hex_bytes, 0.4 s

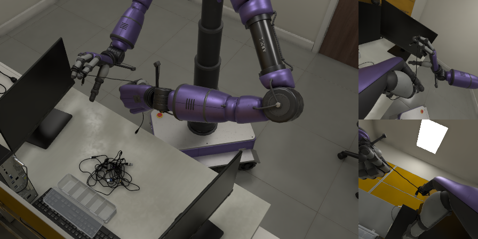R -418 1298 1240, -33 23 -91, -15 -97 -19, 168, tips 26 -18 216, 42 185 217, 11 183 220, -17 70 115, -37 68 105. L -160 1275 1245, 10 52 85, 96 -29 6, 0, tips 13 -86 212, 33 -77 215, 12 -79 110, -18 -75 98, -39 -73 89. Camera 2286, 1 78 63, 100 -2 0

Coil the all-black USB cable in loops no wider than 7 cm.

7636D57018797A06A80008008008008008008008008008008008008008008008007CF83F8097F46F785FFFF800800800800800800800800800800800800800800800
